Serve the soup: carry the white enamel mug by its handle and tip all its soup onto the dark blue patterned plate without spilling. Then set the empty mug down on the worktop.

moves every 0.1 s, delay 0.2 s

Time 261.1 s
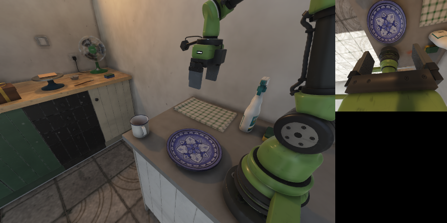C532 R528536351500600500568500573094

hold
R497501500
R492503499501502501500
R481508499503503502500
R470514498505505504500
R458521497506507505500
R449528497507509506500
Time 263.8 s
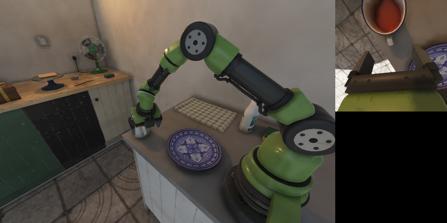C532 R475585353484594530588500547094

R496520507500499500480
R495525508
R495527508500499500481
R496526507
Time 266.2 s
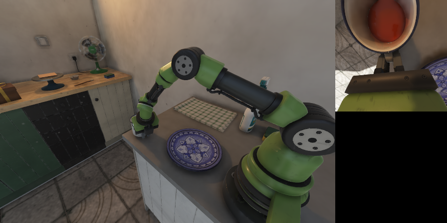C532 R473596357484594529589500547013

R523479465500522500500
R525485462499524500500
R526488462496525499500
R526490463494525499500
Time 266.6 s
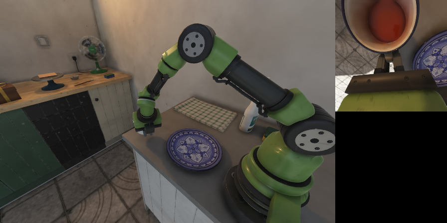C532 R479587349490594532596500529013

R525490465492524499500
R524490466491524500500
R523490469490523500500
R522490470489523501500
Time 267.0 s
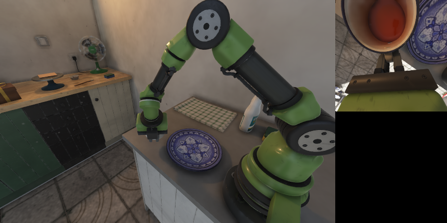C532 R487584337499596527600500503013

R521490472488522502500
R521490474487522503500
R521490477487522503500
R521491479487522504500
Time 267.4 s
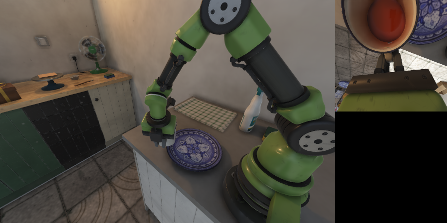C532 R494581327503599515598501478013

R521492481487521505500
R520492483488521506500
R519493486489518506500
R516494489491515506500
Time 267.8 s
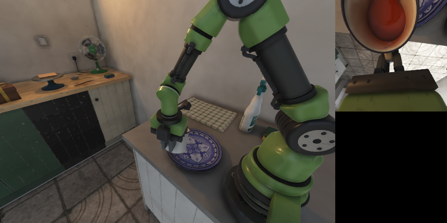C532 R501578320498600498588500453013

R512496493493511504500
R508497496496507502500
R504498498498504501500
R502499499
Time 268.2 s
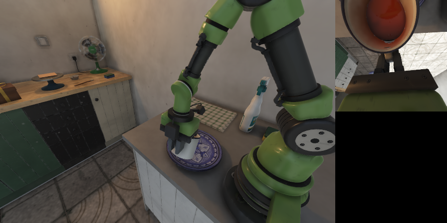C532 R506576317492599489581500441013

hold
hold
hold
R501498500499500501500
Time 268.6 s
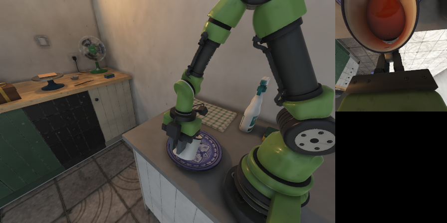C532 R506576317491599489580500439013

R501497501497500502500
R502494501492500505500
R502491502488500508500
R503489504485500511500
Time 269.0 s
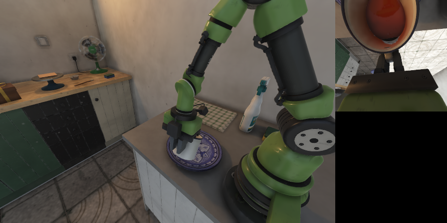C532 R506576317490599487579500439013

R503488505484500513500
R504489506484500513500
R504490506485500513500
R504492507486500512500
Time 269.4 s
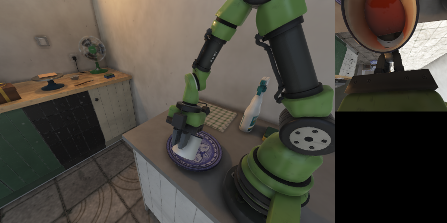C532 R508572318477592468579499439013

R504493507487500511500
R504494506488500510500
R504496506489500508500
R504497506490500508500
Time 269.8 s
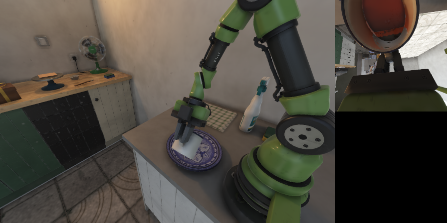C532 R509570320467583456579500439013

R505497506491499507500
R505497506491499507500
R505498507490500507500
R505498507490500507500
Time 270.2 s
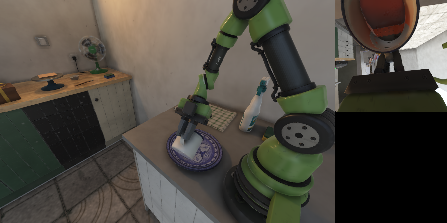C532 R510569322459573446580500440013

R506499507490501508500
R506499507491500508500
R506500508491500507500
R506500508491500507500
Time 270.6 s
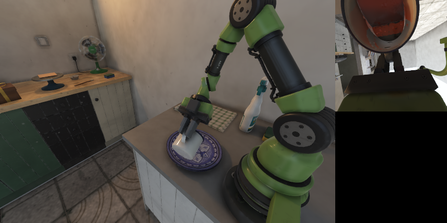C532 R512568324454564439580500439013

R506500508490500507500
R506501508490500507500
R506501508490500507500
R506501509490500507500
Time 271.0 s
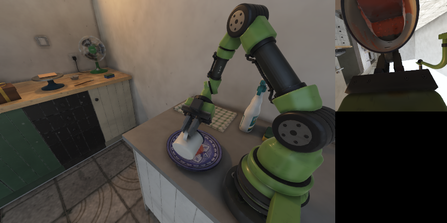C532 R514569326449554433580500440013

R507501509490500508500
R507501509490500508500
R507500509490500508500
R507499509490500507500
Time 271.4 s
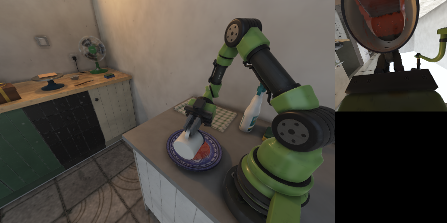C532 R516569330444539427580500440013

R507498510490500508500
R508498511489500508500
R509498511488500509500
R509498512487500509500
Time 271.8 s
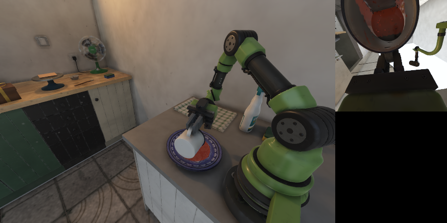C532 R518569332442528423580500440013

R509498512487500510500
R509498513487500510500
R509498512488501509500
R507499510490501507500
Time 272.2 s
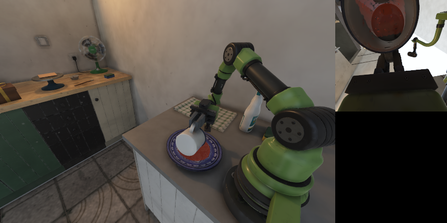C532 R521568336440511421580500440013

R505500506493500505500
R503500503
hold
hold
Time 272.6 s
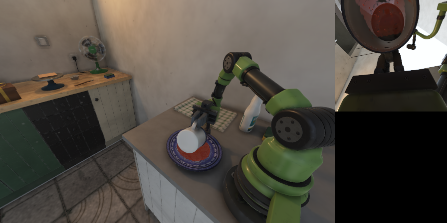C532 R523568339440498420580500440013

hold
hold
R498500499502500499500
R496500496504500497500
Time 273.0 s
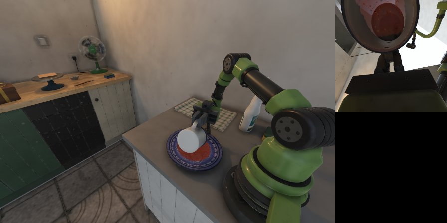C532 R523568339440497420580500440013

R493500491508500494500
R490501487512500491500
R488502484516500488500
R487503482519500486500
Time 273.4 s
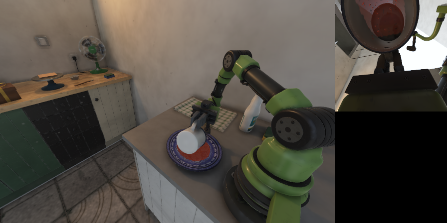C532 R522568338440504420580500440013

R486503481520500485500
R486502481520501484500
R486500482520501484500
R486498483520500485500
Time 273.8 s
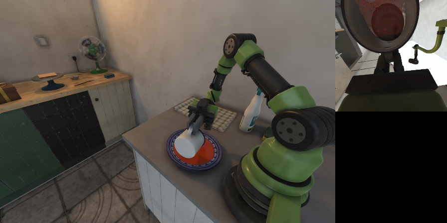C532 R517569331443532424580500440013

R486498485521499485500
R485498486521497485500
R483499488521496486500
R482499490520494486500
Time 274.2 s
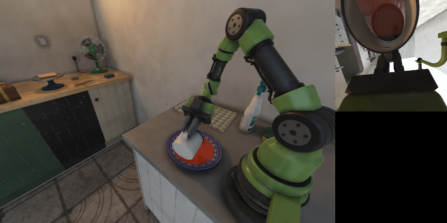C532 R513569326450555433580500440013

R481500493520493487500
R480501496520492488500
R480502498520490489500
R480503500520489489500
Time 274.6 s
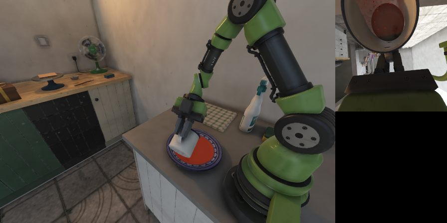C532 R506569323467578447585500447013

R480504502520487490500
R480505505520487491500
R481506507520486493500
R482507509520485494500
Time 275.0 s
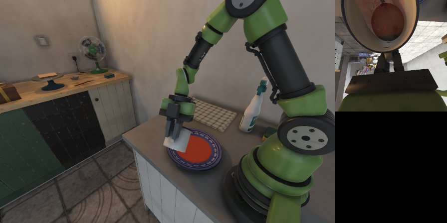C532 R501570323482590460590499457013

R482508512519484495500
R482509514519483495500
R482509516518482496500
R482510518518482497500
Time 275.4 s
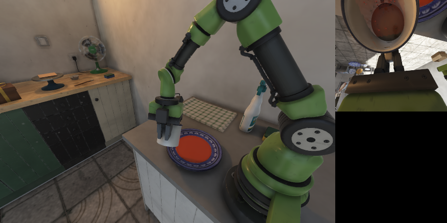C532 R495573326494597478596500473013

R481511521518481498500
R481512524518481499500
R481513526517480500500
R481514528516480501500
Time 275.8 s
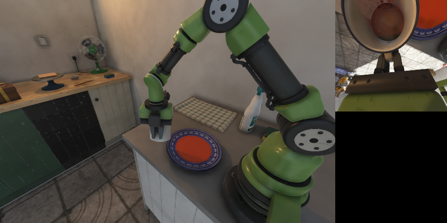C532 R489577333500600500600500496013

R480515531516479502500
R479516533515479503500
R478518535514479504500
R477522537513478504500
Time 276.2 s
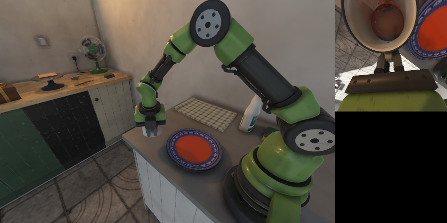C532 R483581341498599515599500516013

R477530537512479504500
R478537535510480504500
R484537525507486503500
R491532515
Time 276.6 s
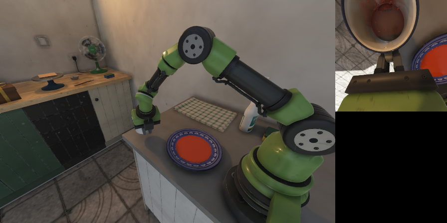C532 R476589353489596527592500539013

R497521507
R499512503
hold
hold
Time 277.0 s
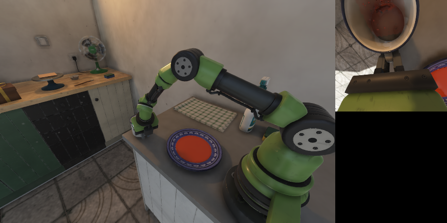C532 R473598358484594530588500547013

hold
R500500500
hold
hold
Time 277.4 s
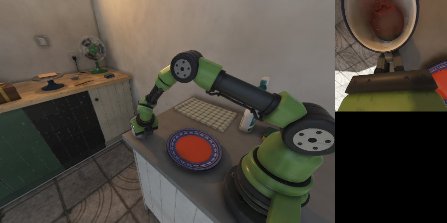C532 R473599358484594530588500547013

R500500500500500500527
hold
hold
hold
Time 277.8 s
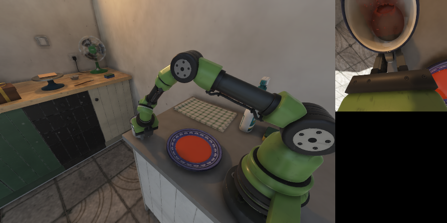C532 R473599358484594530588500547034

R501500500500500500540
R501496499500500500540
R502490497500500500533
R503479494
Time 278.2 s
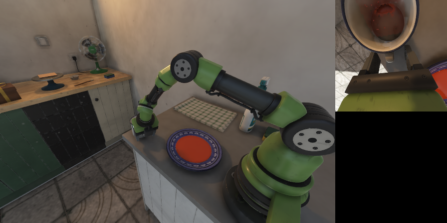C532 R473599358484594530588500547072

R505469491
R506459489
R506453488
R506449488
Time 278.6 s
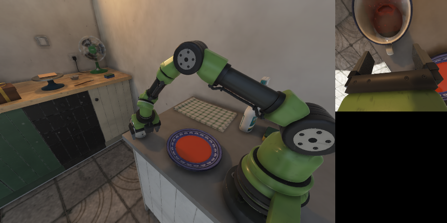C532 R474592356484594530588500547094

R506448489
R505452490
R504458492
R503470494
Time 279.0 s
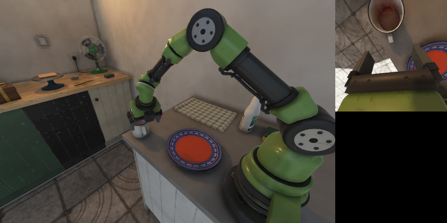C532 R476574352484594530588500547094

R502481496
R501490498
hold
hold
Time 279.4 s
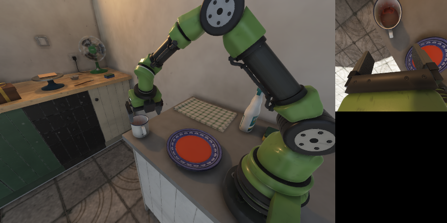C532 R477566350484594530588500547094

hold
hold
hold
hold
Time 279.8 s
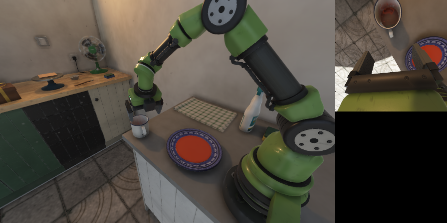C532 R477566350484594530588500547094

hold
hold
hold
hold
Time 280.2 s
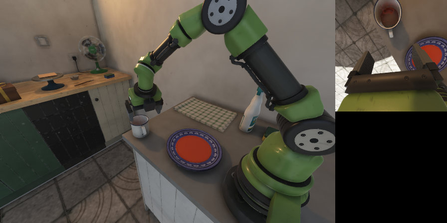C532 R477566350484594530588500547094

hold
hold
hold
hold
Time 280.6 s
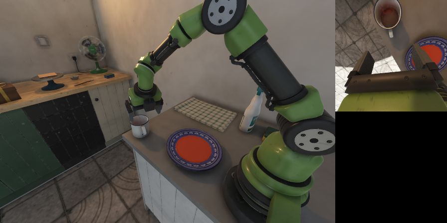C532 R477566350484594530588500547094

hold
hold
hold
hold
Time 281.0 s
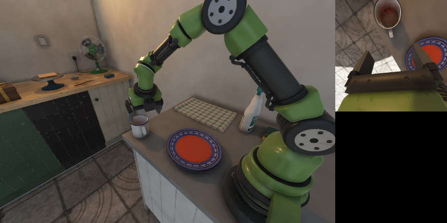C532 R477566350484594530588500547094

done
